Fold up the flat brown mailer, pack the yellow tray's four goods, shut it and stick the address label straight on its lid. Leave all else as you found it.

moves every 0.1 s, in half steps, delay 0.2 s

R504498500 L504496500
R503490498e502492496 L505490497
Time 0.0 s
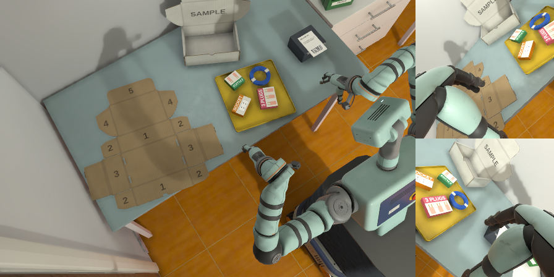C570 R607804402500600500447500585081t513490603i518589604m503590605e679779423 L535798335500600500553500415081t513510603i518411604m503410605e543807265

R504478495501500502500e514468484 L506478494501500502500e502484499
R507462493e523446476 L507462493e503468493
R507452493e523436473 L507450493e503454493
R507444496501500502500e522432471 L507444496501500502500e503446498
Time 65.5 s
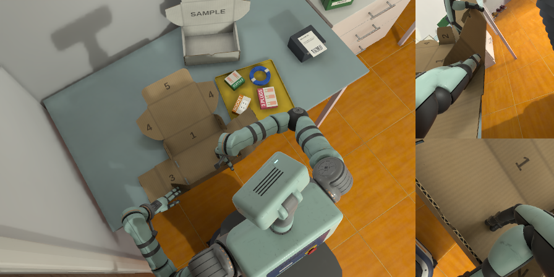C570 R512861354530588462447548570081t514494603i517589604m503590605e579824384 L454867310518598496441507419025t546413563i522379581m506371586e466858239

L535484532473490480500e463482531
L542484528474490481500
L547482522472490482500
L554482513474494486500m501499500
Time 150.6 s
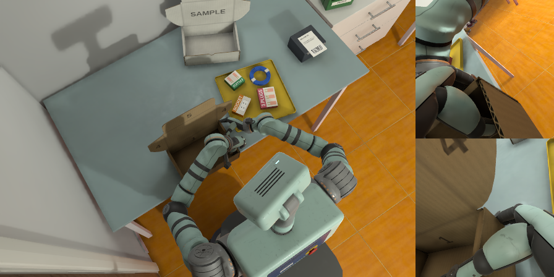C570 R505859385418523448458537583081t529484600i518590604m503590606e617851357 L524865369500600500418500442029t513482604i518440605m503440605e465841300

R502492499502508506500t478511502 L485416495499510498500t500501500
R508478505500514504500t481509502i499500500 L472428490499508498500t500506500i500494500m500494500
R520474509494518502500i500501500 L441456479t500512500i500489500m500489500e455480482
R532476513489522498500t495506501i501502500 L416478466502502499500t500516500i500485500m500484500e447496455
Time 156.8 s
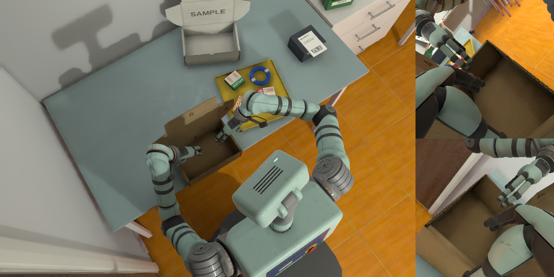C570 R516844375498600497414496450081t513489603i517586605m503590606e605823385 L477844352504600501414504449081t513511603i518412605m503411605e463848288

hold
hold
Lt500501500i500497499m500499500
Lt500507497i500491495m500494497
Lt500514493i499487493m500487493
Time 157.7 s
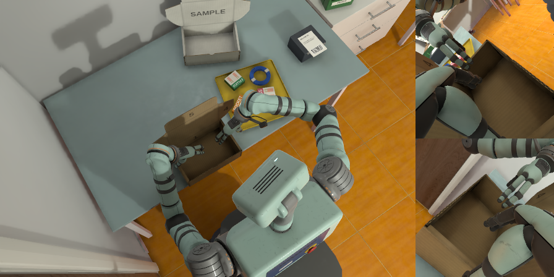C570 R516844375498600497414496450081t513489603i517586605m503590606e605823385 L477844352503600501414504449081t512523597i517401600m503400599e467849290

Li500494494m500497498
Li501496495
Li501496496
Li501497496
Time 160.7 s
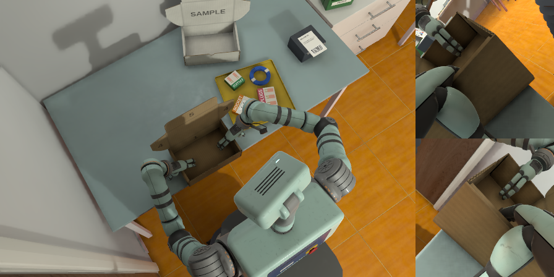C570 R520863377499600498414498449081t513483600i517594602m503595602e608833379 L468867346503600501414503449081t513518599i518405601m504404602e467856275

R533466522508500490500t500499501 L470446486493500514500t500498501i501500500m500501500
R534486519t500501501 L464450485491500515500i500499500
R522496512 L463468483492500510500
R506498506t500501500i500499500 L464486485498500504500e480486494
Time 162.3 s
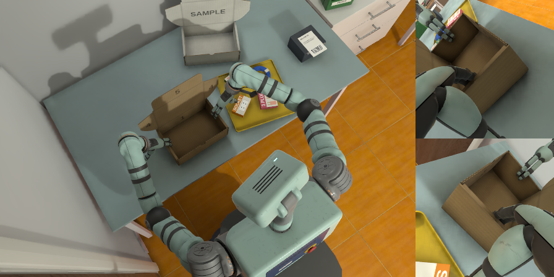C570 R512854411509599504418510444081t513486601i518597600m504595603e588817389 L444853364492599493418489444081t512514602i518404600m503405603e451835294

R509500506502500499500i499482506m500494501 Li499518506m500506501
Ri499482506m500494501
Ri499481506 L493500493i499519506
R508502505i499480506m500494501
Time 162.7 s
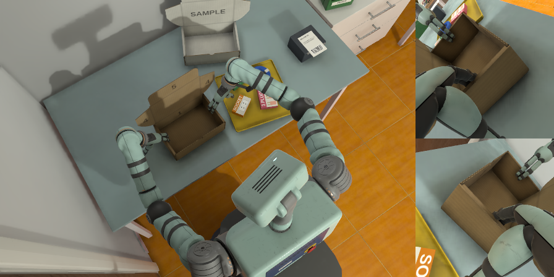C570 R510854415509600504419510443081t513486601i518596601m503594604e583815389 L442853368491599494418489443081t512514602i518404601m503406603e452833298

R498496497 L502498499i500520506
R488488489i499480506 L510494505
R487462487500502500500i500483504 L513480506
R493436490500504500500m500502499 L513466506m500498500
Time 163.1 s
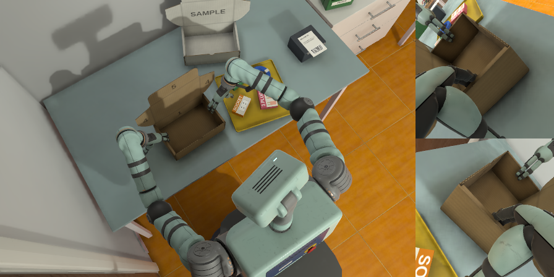C570 R509853415509599505419510443081t513486601i518592603m503591604e583815389 L443853369491599494419489443081t512514602i518407602m503408604e452833298

R507440496501514502500i500494501m500505499 L504458500i499507501m500496500
R519458500499528503500i500499500 L490454492i499502500m500496499
R524470501499534503500i500501500 L468470483i499501500
R527474501501534502500i499500500 L448490474i500502500e483486492
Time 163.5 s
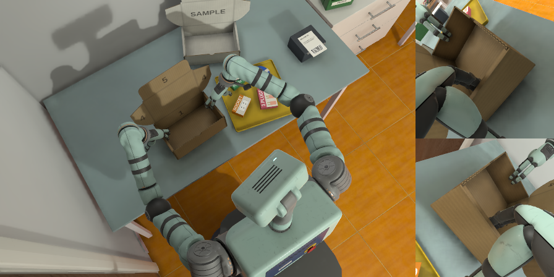C570 R507844413510599505416511447081t513486601i518581606m503590604e584811391 L445847370491599494419489443081t512514602i518418606m503409604e451830300

R528476503501534502500i499495501 L435502466i500507502
R534476509501536502500i498488504 L428506459
R539476513501538502500i496480509m498488504 L424508452i499522510m500512504e462486467
R499498498500498500500t500499499i494473512m496481507 L506496498500500500500i499531515m500520507e504498507
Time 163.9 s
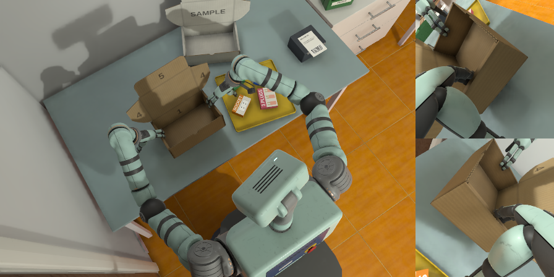C570 R511838412509600502405509469081t513486601i521604597m506604600e593810392 L437843367492600494418490443081t512514602i518396596m504397600e446827298

Rt500499499i491466515m492474509 Li498540521m501528512
Ri492465513m493472507 L521502510500500500500i498543518m501528510e519506519
Ri492464512m495471507 Li497546515m501532508
R518496510t499500500i493467509m496473505 Li497543511m502530505
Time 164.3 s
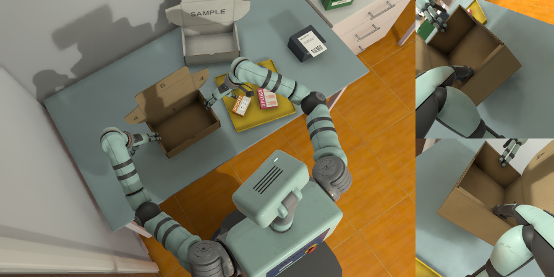C570 R509837410510600502405510471081t513485601i523607594m507609597e592809392 L432843364492600495418491444081t512515602i520389592m502390597e443825296

Ri494469507m497475504 L488502489i497539508m502527503
Rm497474503 Lm502526503
Rt501499500i495469506m498473503 Li497536506m502526502
Ri495469506m498473503
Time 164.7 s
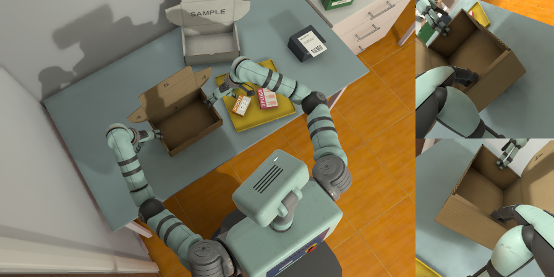C570 R510837410508600502404508472081t512485601i519597600m504600601e593809392 L437842367493600495418492444081t512514602i519404601m502403603e446826298

Rt501500500i495468506m498472503 Lm502526501
R519502514i496484505m499484503 L486506485497498502500m503527501
R522526519497502502500t500503501i499493503m500492502 L493518485493496504500i497536505
R528550525491500504500t500511503i499490504 L502532484488494508500m503527501
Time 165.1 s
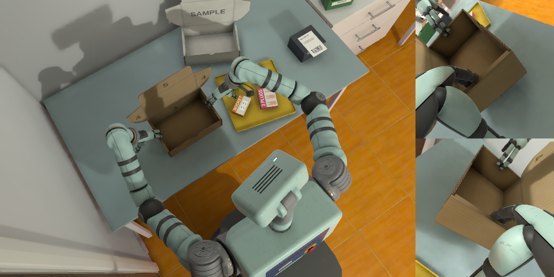C570 R509837410508600501405508471081t513484601i518596600m503599601e593809392 L437842367493600496418492444081t512514602i519405601m502404603e446826298

R529560526489500505500t500523505i498480507m499484504 L507536486487492509500
R528560525492500505500t501534503i497469510m499477506 L508536487485492507500
R522542519495502503500t501529500m498476505 L500530486
R519522514i496470509 L490520485496498505500i497531504
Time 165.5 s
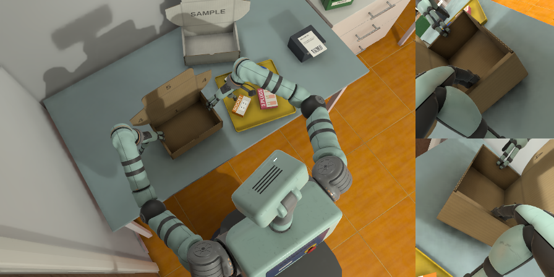C570 R512846412506600495405504468081t513495604i521604596m506606599e593815390 L440847367492599489420487442081t512514602i518409603m503408604e447828298

R516514511t500507499 L484516486i497531504
R514512510t501501500i495474507m498483504 L484516486t500502498i497528503m503520499
R506508506t499487502i496480506m498487503 L493512493t500507496i497520502m503513498
R500504500t498467498i496495501m498496499 L501510497t501512493i496513500m503509496
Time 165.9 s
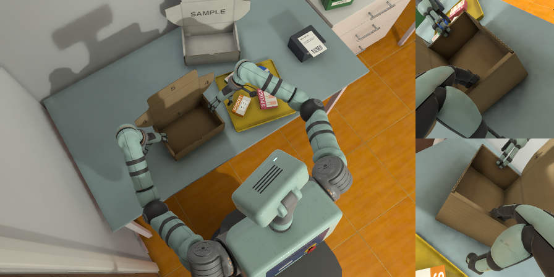C570 R512853413505600493406502467066t514523604i522601598m506603600e593818389 L442851367491599486421484441081t512514602i518409603m503408604e449830298

R492504495t498458492i497506496m498503496 L508508502t500510494i496507498m503506495
R488502493t501464489i497509495m497505495 L513504506t498506496i497502498m503501496
R490500492t504478490i497508495m498504496 L510502505t500502497i498495497m501494496
Ri498503497m499502498 Li501485495m499484497
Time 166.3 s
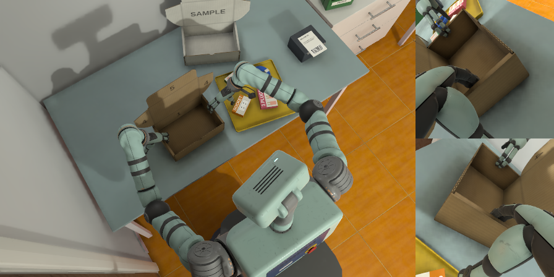C570 R511854412505600493405502468081t512495604i520599598m505602598e592819388 L443852367490598485421483441081t513524596i516415602m505414599e450831298

R500496496t502496497i499500499 Li502484495m498483498
Li503487495
Rt496500498 Li502492497
Rt497500499
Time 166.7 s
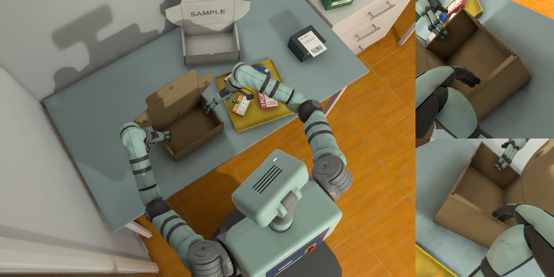C570 R510854412505600493405503469081t516473595i517606593m503606594e591819388 L444853368489598485421482441081t513527593i516403597m505400596e451831299

R498476497 L501478497e501492509
R496440493500502500500 L501446497
R503436493500510500500 L490438492
R517462496501522502500 L471458481e466468491
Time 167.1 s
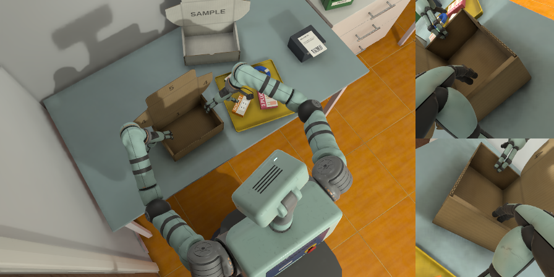C570 R509852412505600493405502469081t513473593i517605593m503606594e591818389 L444852368489598485422482441081t513527593i518395594m504395595e451831299

R526486500503530501500 L454482473e464476481
R530494502502534499500 L439498465e471484478
R529496505502534499500 L432504461e476490477
R528496503501534502500 L432502458e479492478
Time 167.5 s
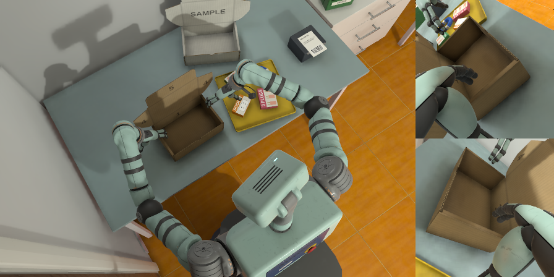C570 R512844411504600494401502483081t513473593i517605593m503606594e598815390 L439843365489598485421482441081t513527593i518394594m504395595e444825297

R530496502501534502500 L436500456e474488474
R531494504503534501500 L439494454e468478468
R530496502503534501500 L441488450
R530496502502534499500 L443484449
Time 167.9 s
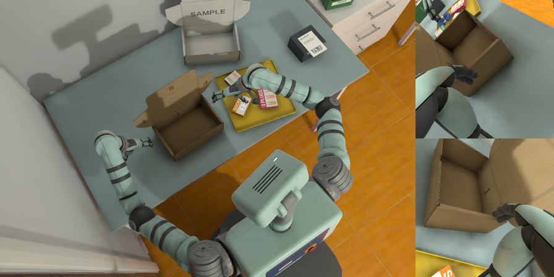C570 R518844412502600494400502510081t513473593i517605593m503606594e608814389 L424844357490598485421483441081t513527593i518394594m504395595e438823291

R523496502502526499500 L458486461
R512498500 L481490481
R504498500500502500500 L497494495
hold
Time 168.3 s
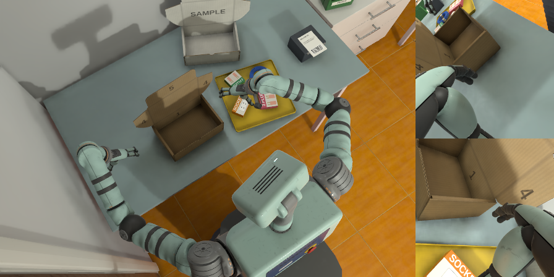C570 R524843413500600496406502533081t513473593i517605593m503606594e615813388 L412842347490598485421483441081t513527593i518394594m504395595e432818283

hold
hold
hold
L503496498
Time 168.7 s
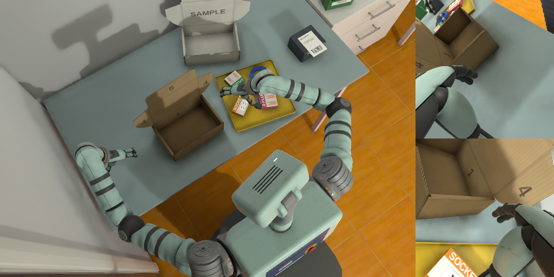C570 R525843414500600496406502534081t513473593i517605593m503606594e616813387 L411841346489598485421482441081t513527593i518394594m504395595e431818283

L503496498
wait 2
B502496501
B506485504
B512471508
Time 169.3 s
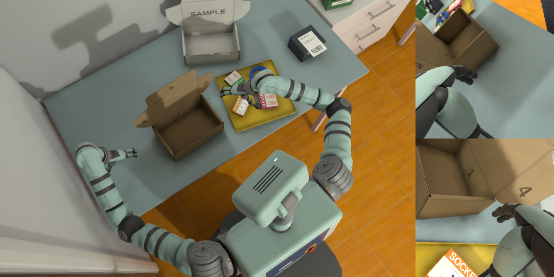C570 R525843414501600496406502534081t513473593i517605593m503606594e616813387 L411841346489598485421482441081t513527593i518394594m504395595e431818283

B516461510
B517460510
B514468508
B508482505
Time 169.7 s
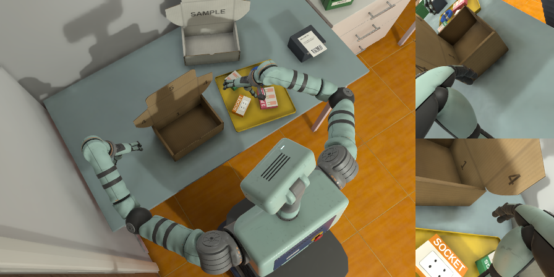C570 R529843425501600496405502532081t513473593i517605593m503606594e620813398 L418841355490598485423482439081t513527593i518394594m504395595e438818291

hold
hold
hold
hold
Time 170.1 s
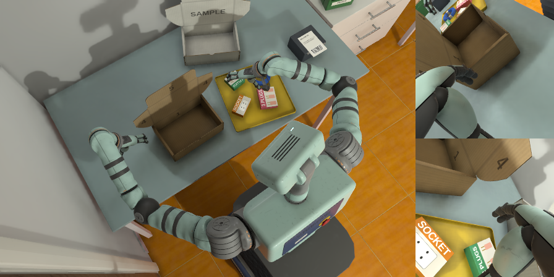C570 R531843431501600496405502530081t513473593i517605593m503606594e623813408 L421841359490598484424482438081t513527593i518394594m504395595e443818296

hold
hold
hold
hold
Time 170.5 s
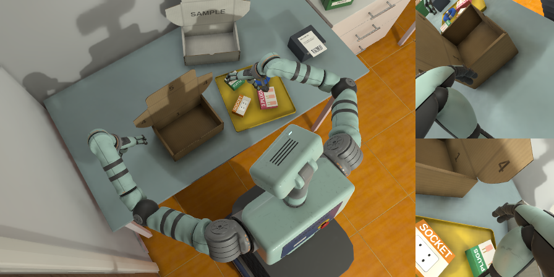C570 R531843431501600495405502531081t513473593i517605593m503606594e623813408 L421841359490598484424482438081t513527593i518394594m504395595e443818296

R527510528503496501500t500502501i500497502m500498502
R556524561503494501500t500505503m500498501
R568530573503494501500t500502501i500499501m500499501
R567530574506492501500t500504503i500497502m500498501
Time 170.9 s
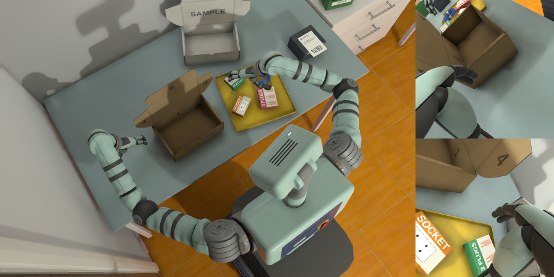C570 R535845435501600497404502529081t513474594i517604594m503605595e625813407 L420842359490598485424483438081t513527593i518394594m504395595e443818296

R564528570506492501500t500513506i500491504m500494502
R560526564504494500500t500499499i500499500m500499500
R537514538t500505502i500495502m500497501
R512502511t500493497i501505498m500503500
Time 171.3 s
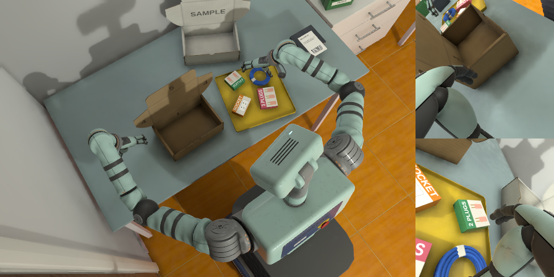C570 R550852451500600499403500523081t513483599i517598598m503601597e631814405 L421841359490598485424482438081t513527593i518394594m504395595e443818296

R502496499
Rt500494497
Ri500502499
hold
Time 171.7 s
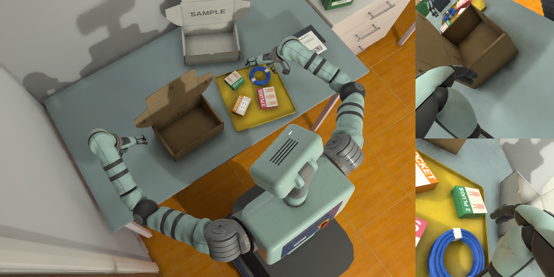C570 R553854455500600500403500523081t513477596i518602596m503603597e631815404 L420841359490598485424482438081t513527593i518394594m504395595e443818296

R502510499
R500534500
R499546498
R501542497
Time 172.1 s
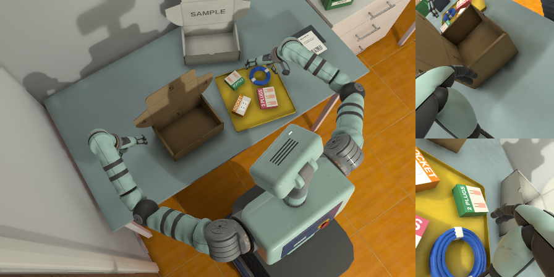C570 R553856455500600500403500523081t513476595i518603595m503604597e631815404 L420841359490598485424482438081t513527593i518394594m504395595e443818296

R503532498t500505503i500495504m500494504
R501522497
R501510497i500494504m500494504
R501502497i500496502
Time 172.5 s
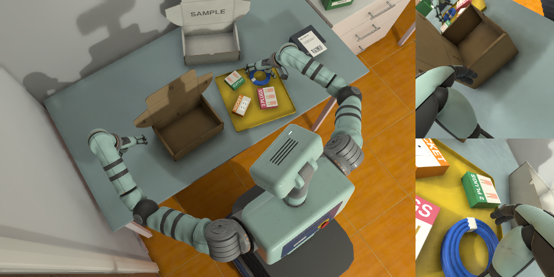C570 R553865455500600500403500523081t513478597i518601597m503601599e630820402 L420841359490598485424482438081t513527593i518394594m504395595e443818296

Rt500501501
Rt500502501i500496502m500496502
Rt500503502i500495503m500494503
Rt500503502
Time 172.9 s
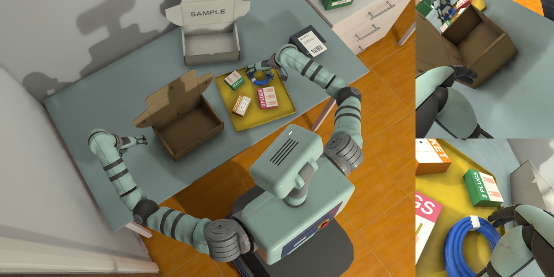C570 R553866455500600500403500523081t513481599i518596600m503596602e629821402 L420841359490598485424482438081t513527593i518394594m504395595e443818296

Rt500504502i500495503m500495502
Rt500504502i500495502m500495501
Rt500506503i500495502m500495501
Ri500496501m500495500
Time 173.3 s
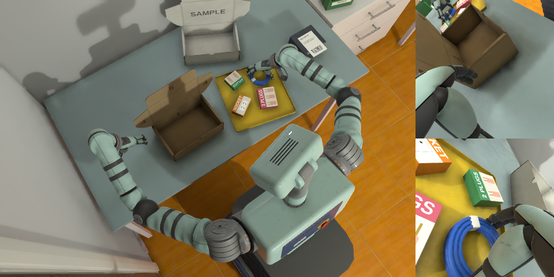C570 R553866455500600500403500523081t513485601i518591603m503590605e629821402 L420841359490598485424482438081t513527593i518394594m504395595e443818296

Rt500506502i500497501m500495500
Rt500506502m500495500
Rt500506502i500493501m500495500
Rt500501500m500495500
Ri500494500m500495500
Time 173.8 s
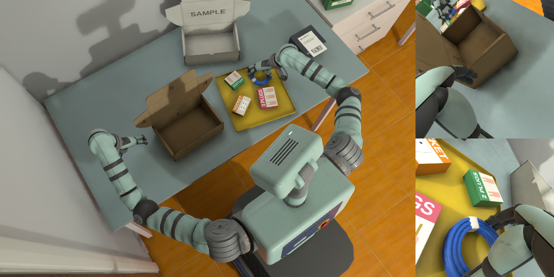C570 R553866455500600500403500523081t513488603i518586605m503585605e629821402 L420841359490598485424482438081t513527593i518394594m504395595e443818296

Ri500494500m500494500
Ri500494500
Rt500502501i500493501m500494501
Ri500497501
Rm500495500
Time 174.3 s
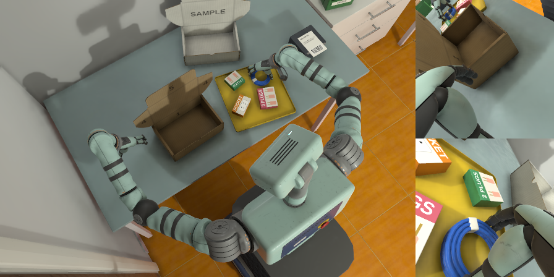C570 R553866455500600500403500523081t513486602i518582605m503582605e629821402 L420841359490598485424482438081t513527593i518394594m504395595e443818296

hold
Ri500499500
Rt500509503i500497500m500499500
Rt500513504i500494501m500498500
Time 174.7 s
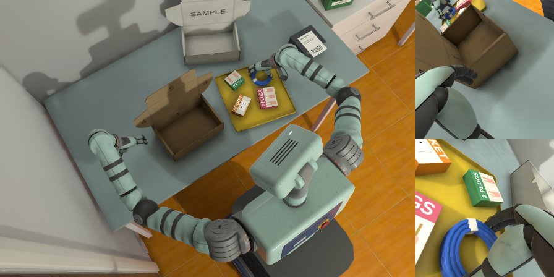C570 R553866455500600500403500523081t513483601i518580605m504580605e629821402 L420841359490598485424482438081t513527593i518394594m504395595e443818296

Rt500517505i500492501m500496500
R501494497
R499480498
R500460500
R502432499
R501418497
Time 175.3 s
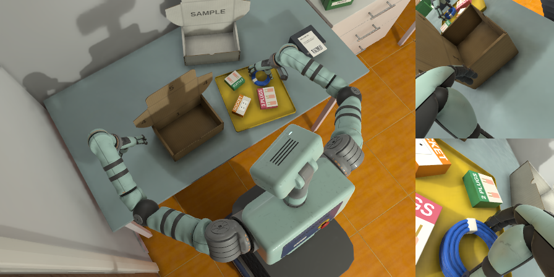C570 R553865455501600500403501523079t513488603i518580605m504580605e629820403 L420841359490598485424482438081t513527593i518394594m504395595e443818296

R501444497
R501478497
R501494497
hold
